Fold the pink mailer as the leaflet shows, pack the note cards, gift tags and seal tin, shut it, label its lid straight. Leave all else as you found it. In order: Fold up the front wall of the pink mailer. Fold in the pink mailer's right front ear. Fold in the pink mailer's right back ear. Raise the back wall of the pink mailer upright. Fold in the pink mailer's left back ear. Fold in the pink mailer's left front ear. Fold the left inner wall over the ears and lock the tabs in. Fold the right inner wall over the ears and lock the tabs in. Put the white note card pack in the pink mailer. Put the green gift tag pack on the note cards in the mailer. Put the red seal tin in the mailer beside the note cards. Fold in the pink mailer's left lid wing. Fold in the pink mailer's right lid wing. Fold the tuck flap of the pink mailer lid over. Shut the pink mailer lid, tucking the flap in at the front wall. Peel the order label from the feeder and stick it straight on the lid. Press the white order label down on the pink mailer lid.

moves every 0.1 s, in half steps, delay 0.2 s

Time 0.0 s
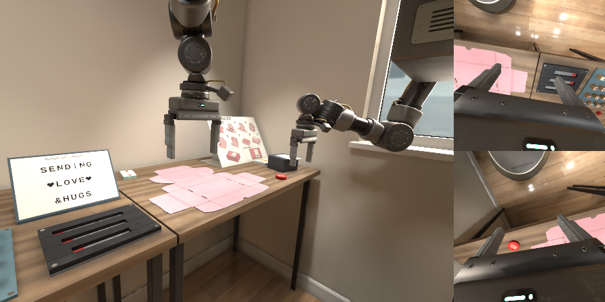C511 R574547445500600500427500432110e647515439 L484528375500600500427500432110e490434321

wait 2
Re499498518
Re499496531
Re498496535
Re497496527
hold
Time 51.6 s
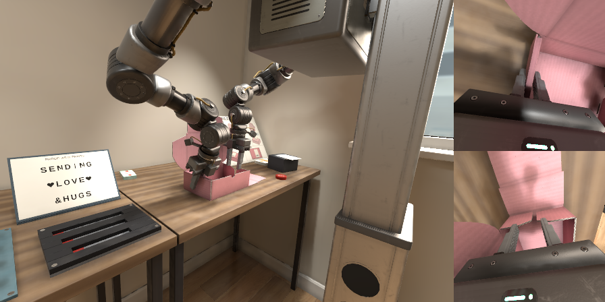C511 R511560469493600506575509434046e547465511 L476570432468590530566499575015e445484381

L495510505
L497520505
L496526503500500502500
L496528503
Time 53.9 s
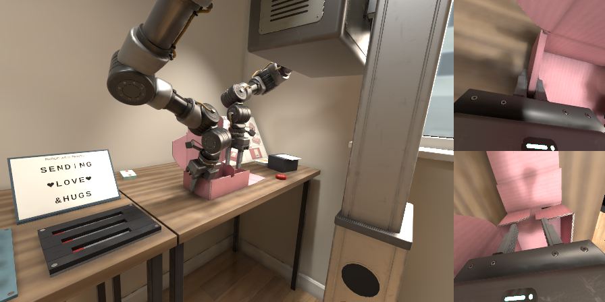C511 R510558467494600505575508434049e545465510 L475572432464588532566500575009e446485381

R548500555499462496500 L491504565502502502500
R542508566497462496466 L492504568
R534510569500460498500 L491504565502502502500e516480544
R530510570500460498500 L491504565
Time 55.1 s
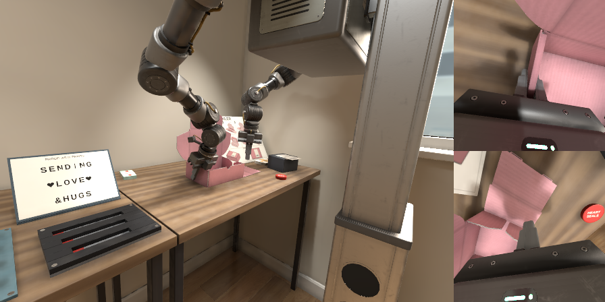C511 R529557500496600501600504499000e574452527 L471572462465588533569500572009e455477400

R528510568500460498500
R528512568502460498500
R527518564502460498500
R524526559500460498500
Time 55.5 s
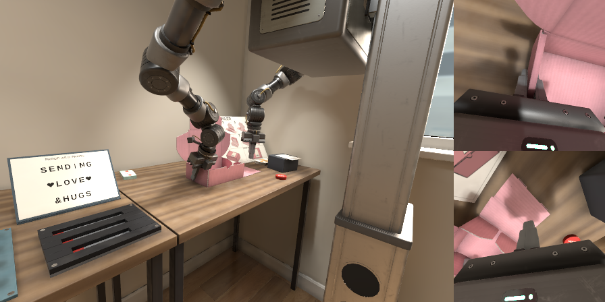C511 R535559513497600500596503526000e581449529 L471573462466589532569500572009e456477401

R516542546500460498500
R507556527500460498500
R500556510502460498500
R495544505502462498500e480530487
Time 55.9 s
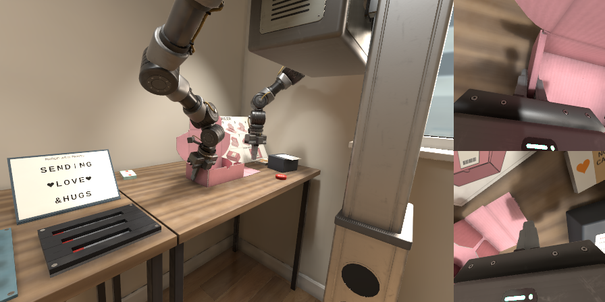C511 R540564525499600500586501552000e583450530 L471573462466589532570500572009e456477401

R496524501500476498500e490520492
R498510500
R500502502500498500500
R498502502
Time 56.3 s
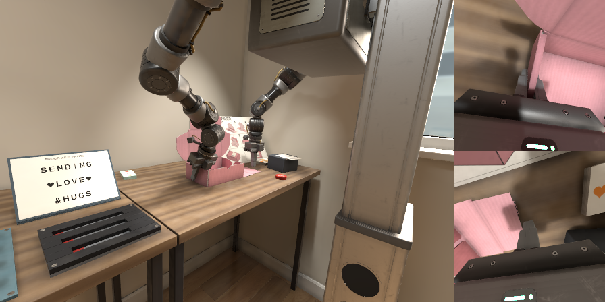C511 R540573526500600500571500571000e579455527 L471573462467589532570500572009e456477401

hold
R496506501
R496514499
R498520498
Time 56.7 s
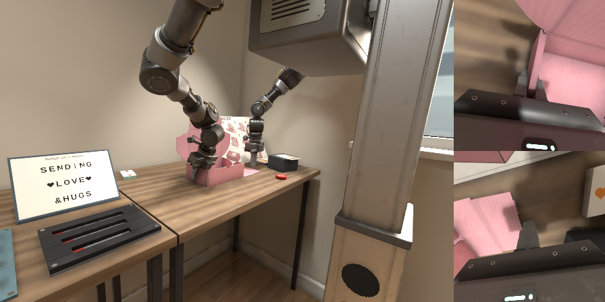C511 R540573526500600500570500571000e579456527 L471573462467589532570500572009e456477401

R498518498
R498512498
R493506495
R491506493
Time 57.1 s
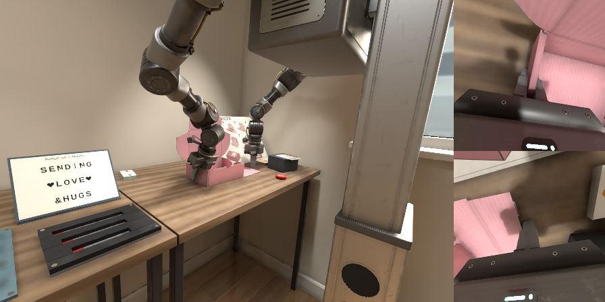C511 R540576526500600500570500571000e578458526 L471573462466589532570500572009e456477401

R488506490
R488504490498500500500
R488500490
R491496495
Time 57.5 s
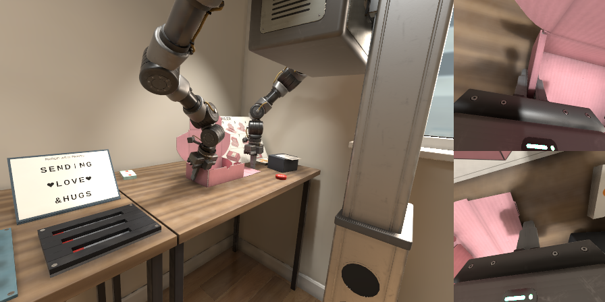C511 R539576525501600500570499571000e577458526 L471573463466589532570500572009e456477401

R494492499
R494488499
R495482497
R493478497
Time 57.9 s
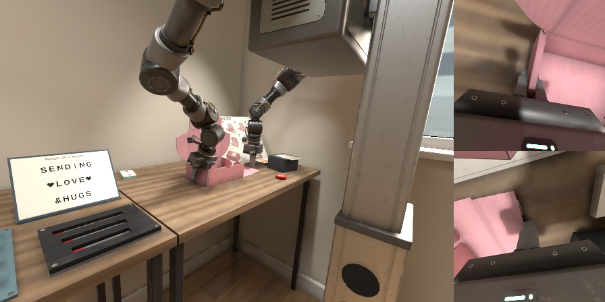C511 R538575525501600500570499571000e577458526 L471573462466589532569500572009e456477401

R493474495
R491468495
R488464492
R486464488496500503500
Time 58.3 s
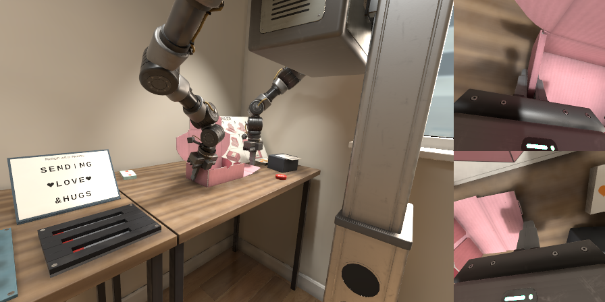C511 R538570524501600500570499571000e578455527 L471573462466589532569500572009e456477401

R479466483493500507500
R476474478486500513500
R471482475479500520500
R469492471476500524500
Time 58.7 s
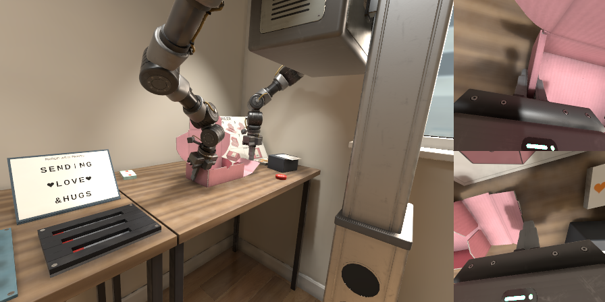C511 R536563522498600498570503571000e580451529 L471573462466589532569500572009e456477401

R464498468474500527500
R461504464474500527500
R464506466472502527500
R474518476479502520500
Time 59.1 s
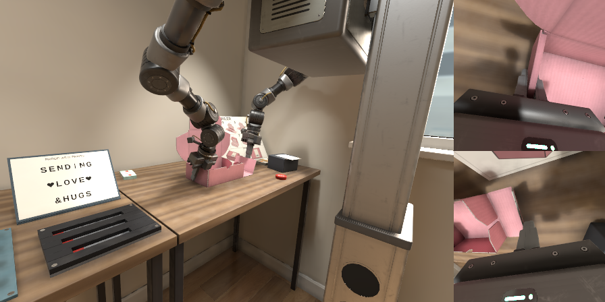C511 R530561516483597482568525569000e586451530 L471573463466589532569500572009e456477401

R488542492488500510500
R498562502500500500500
R505570505510500490500e463534484
R500556502516500485500e453522488
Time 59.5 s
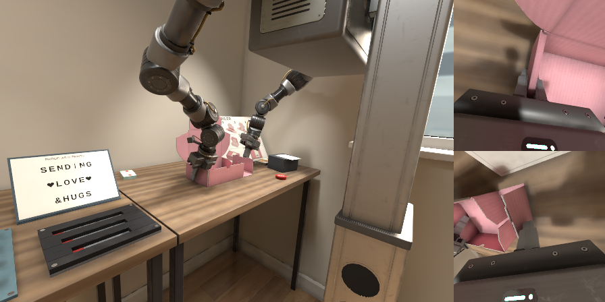C511 R526566512472591471565540565000e589456528 L471573462466589532569500572009e456477401

R493534497517500483500
R491514493516500485500
R488506492
R488502490500500500500
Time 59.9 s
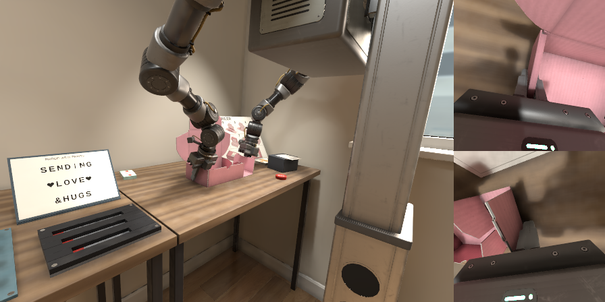C511 R526575512481596480568528568000e581461526 L471573462466589532569500572009e456477401

R488496490491500508500
R486488490487500517500
R484480491486502525500
R483476493489506530500
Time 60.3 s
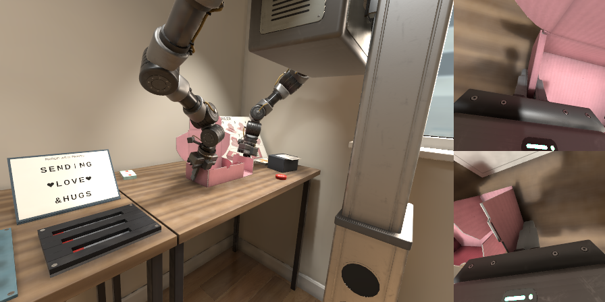C511 R526575512480596480568528568000e580461525 L471573462466589532569500572009e456477401

R483476495492508534500
R481474497495508531520
R477472496500510526500
R475466494506510521540
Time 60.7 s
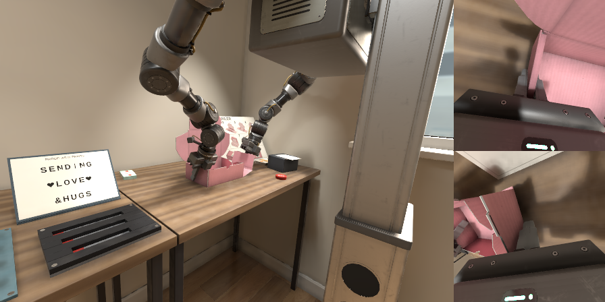C511 R524570511462589475563545563000e591461526 L471573462466589532569500572009e456477400

R475460494509512519500
R474454492508512521540
R473448495502514526500
R467454483497512527518
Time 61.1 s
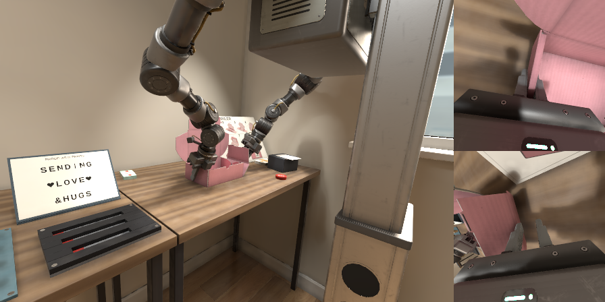C511 R521563510448583481560551561035e599460527 L471573462466588532568500573009e456478400

R453466465494510523500
R455482461493506517500
R470492477
hold
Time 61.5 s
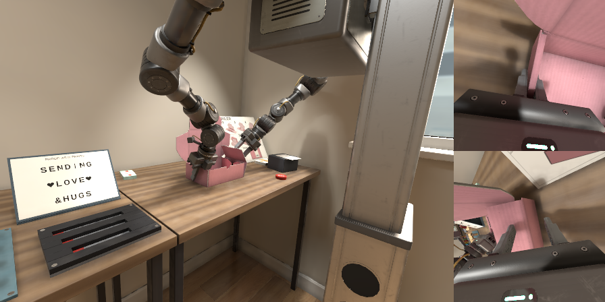C511 R513555505434573484555562555060e605461526 L471573463466588532569500572009e456477401

R498502500
hold
hold
hold
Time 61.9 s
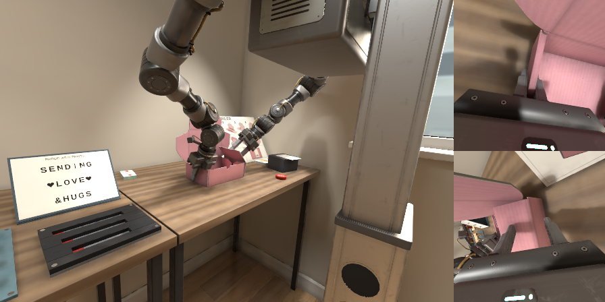C511 R511554503432571484554564554060e605463525 L471573463466588532569500572009e456477401

hold
R498504500
hold
hold
hold
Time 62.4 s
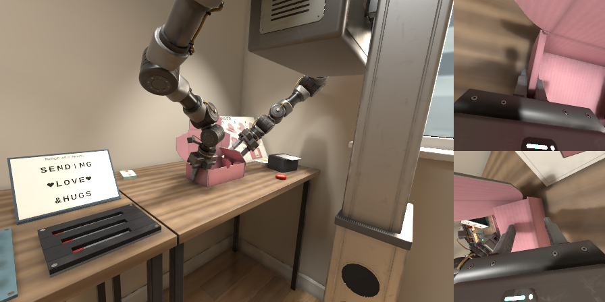C511 R511555503432571484554564554060e605463525 L471573463466588532570500572009e456477401

R479510481510500488500e462498505
R462518466523502478494
R462518468526500475500
R479520485523500478500
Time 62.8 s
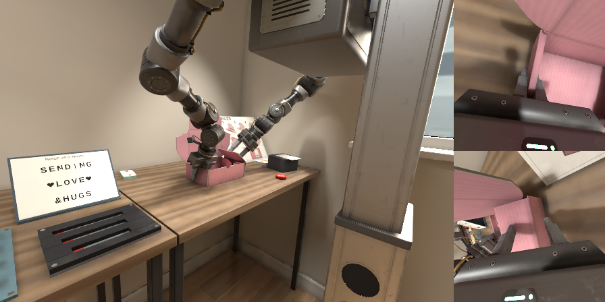C511 R509556501435575487557560557060e603463525 L471573463466588532570500572009e456477401

R491518495517500481500
R495520497517500481500
R495528497522500476500
R495536497527500471492
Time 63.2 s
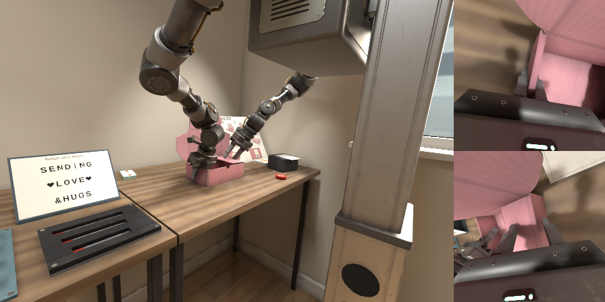C511 R505559497446584499564542564054e590464525 L471573463466589532569500572009e456477401

R498536500529500469500
R503532506529500469493
R506540509526500473500
R505550507519500479489e438524468
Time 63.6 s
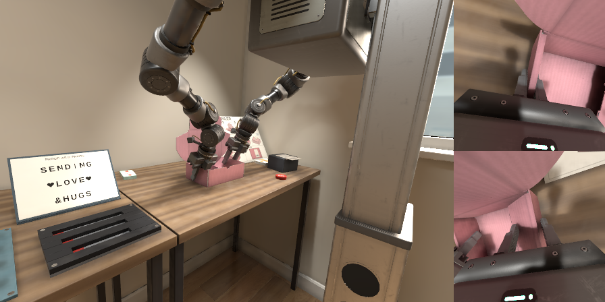C511 R505565497463591516570517570042e576466522 L471573463466589532569500572009e456477401

R508542509510500486500
R505524505503500495489
R508508509
R510506512500500500490
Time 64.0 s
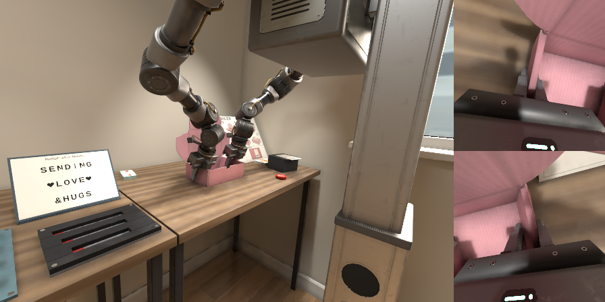C511 R506571498474593526571500571028e564470517 L471573463466589532569500572009e456477401

R508504513504500501490
R506502513511502504490
R502500514513502506490
R500500512514502508490
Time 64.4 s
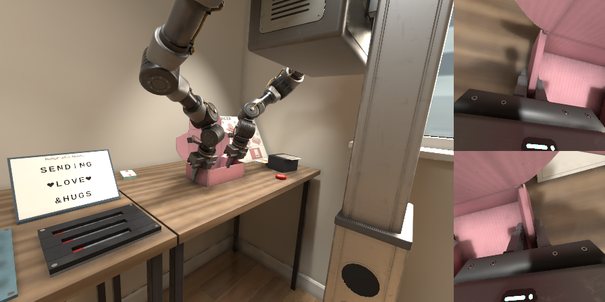C511 R507571499471592526570502571022e566469518 L471573463466589532569500572009e456477401

R496500513513502506491
R496502511511502506500
R495512509
R497522507
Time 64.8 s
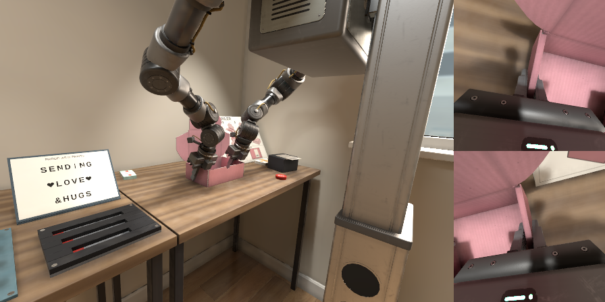C511 R507570500466588533570500571013e568470518 L471573463466588532569500572009e456477401

R497528507502502500496
R499530504
R499530504
R499532504
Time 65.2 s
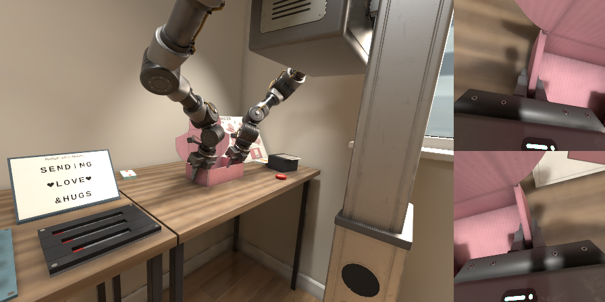C511 R507571500465587534571500571012e568471517 L471573463466589532569500573009e456477401

hold
hold
hold
R497514507505500503490
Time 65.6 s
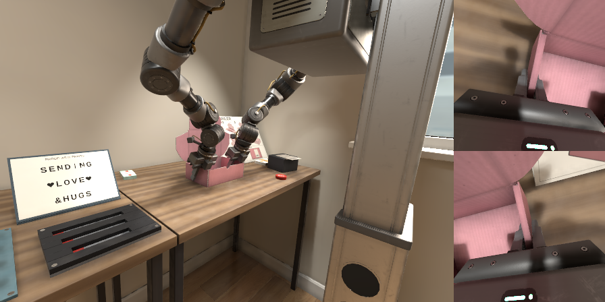C511 R507572500466588534571500571012e568471517 L471573462466589532569500573009e456477401

R497502507
R497496507
R497492505505500503500
R496492503505500503497
R494494503
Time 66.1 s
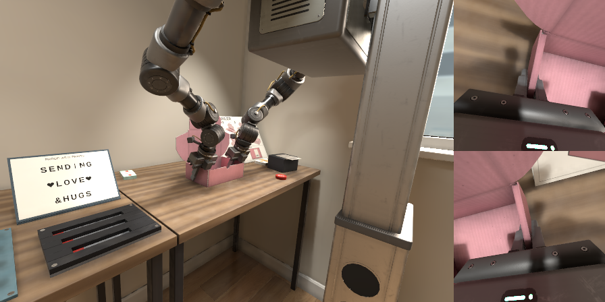C511 R507572500466588534571500571010e568471518 L471573462466588532569500573009e456477401

R494496503
hold
R494506503500500502495
R496516503
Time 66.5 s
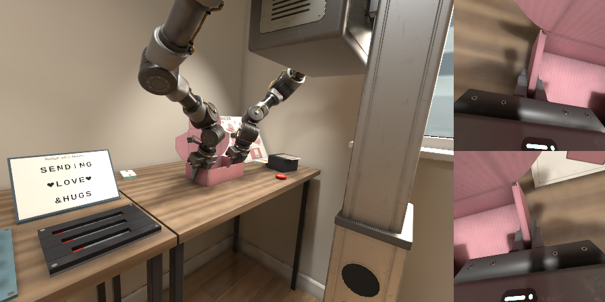C511 R507571500466587535571499571009e568471518 L471572462466588533569499573009e455477400

R496522503
R496522503
R496524503
R498528502
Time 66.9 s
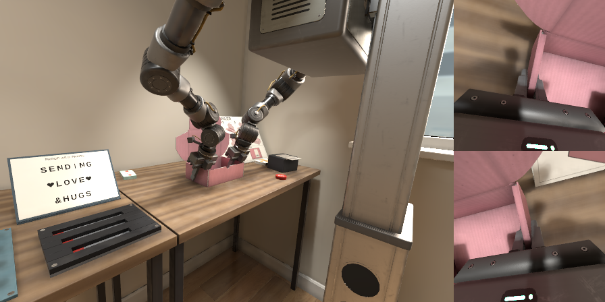C511 R507572501466588533570500571009e568471517 L471573463466588532569501573009e456477401

hold
hold
R498512502505502503517 L499500504507502507517
R498498502 L499490504
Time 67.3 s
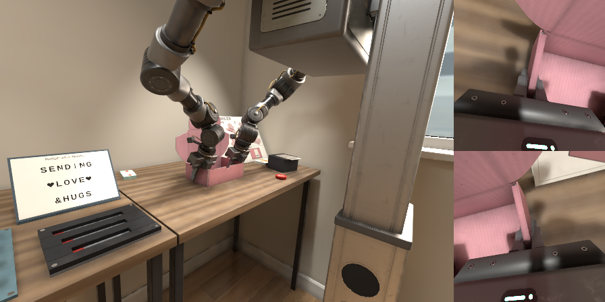C511 R507572501466588533570500571009e568471517 L471573463466589532569500573009e456477401

R498488502 L499480504
R498476500 L502468502
R508450490e507476515 L511446492
R517424483e512468520 L519424482
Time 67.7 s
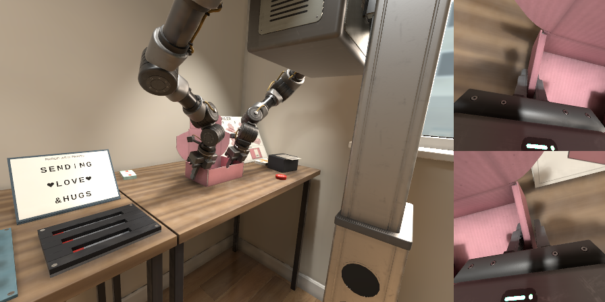C511 R507571501466588534571500571026e568471518 L471571463465588533569500573009e455477400

R523410480e512468520 L523410478
R526416485500500500540e511472516 L516416473500500500540e487480504
R541444523500500500540 L486444452500500500540e466468492
R560474563500500500540 L451476425500500500540e438470460
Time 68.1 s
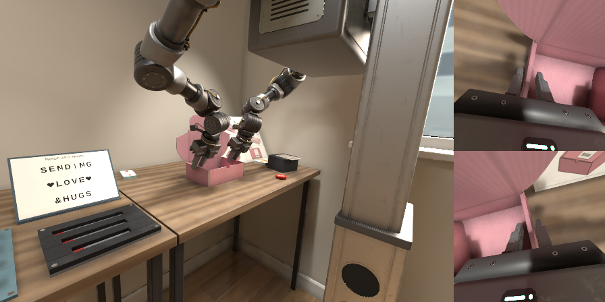C511 R509558498465587535571500571026e570466521 L474558460464586535569500572026e452474399

R574494589500502500540 L429498407500502502500e422482424
R577494592496506501540 L422502412505504505500
R577494592482530503540 L410504449507506507500
R573494591466556506500 L399510491507506507500
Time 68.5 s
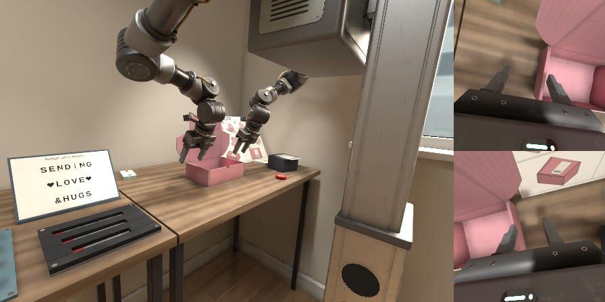C511 R520551508465587535571500570059e584459527 L467550448464586536570500572080e442469393

R571496591456574506500 L392512531507506507500
R573498595456580502500 L391512549507508507500
R575496595459582499500e539466503 L394510559509508507500
R575496593463582496500e527470503 L394510559509508507500
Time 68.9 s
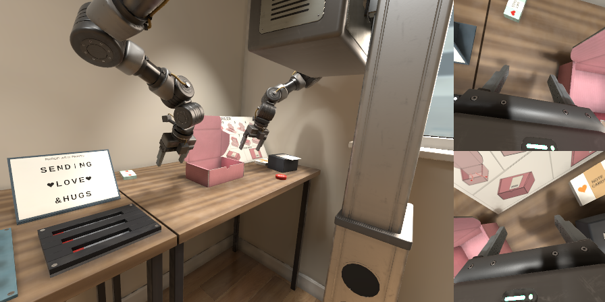C511 R534550526473592528589513543099e603451529 L448552443461582541572500569080e429463378

R575494591466582494500 L396510557509508507500
R572494589470584491500 L396512557509508507500
R575498591471586487500 L394512559509508507500
R568510586475580486500 L396512559509506507500
